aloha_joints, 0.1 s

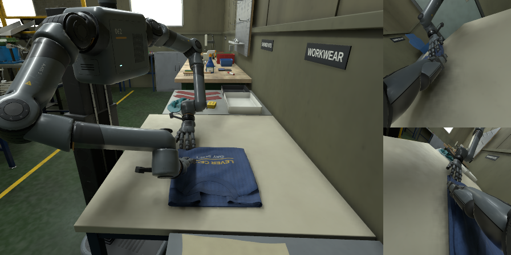R joints 6 55 -41 108 96 -53 -78, 367 -149 777, -1 22 -98, -9 97 22, 29, tips 58 103 74, 33 143 97, 6 154 100, -22 144 97. L joints 40 71 -98 108 -143 -11 -170, 291 120 767, 10 -26 -96, -34 90 -28, 29, tips 58 -103 74, 33 -143 96, 6 -154 99, -22 -144 97. Torso joints 731. Base. Camera 639 -751 1268, -31 87 -39, 94 34 -1
[0.691, 1.243, -1.704, 1.889, -2.504, -0.197, -2.974, 0.30, 0.058, -0.103, 0.074, 0.033, -0.143, 0.096, 0.006, -0.154, 0.099, -0.022, -0.144, 0.097, 0.110, 0.966, -0.711, 1.885, 1.674, -0.929, -1.365, 0.30, 0.058, 0.103, 0.074, 0.033, 0.143, 0.097, 0.006, 0.154, 0.100, -0.022, 0.144, 0.097, 0.731, 0.000, 0.000, 0.000]

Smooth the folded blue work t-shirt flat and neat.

[0.699, 1.240, -1.710, 1.890, -2.502, -0.179, -2.970, 0.28, 0.057, -0.103, 0.074, 0.033, -0.142, 0.097, 0.006, -0.150, 0.105, -0.022, -0.144, 0.097, 0.109, 0.976, -0.693, 1.863, 1.701, -0.949, -1.395, 0.30, 0.058, 0.103, 0.074, 0.033, 0.145, 0.092, 0.006, 0.152, 0.101, -0.022, 0.144, 0.097, 0.731, 0.000, 0.000, 0.000]
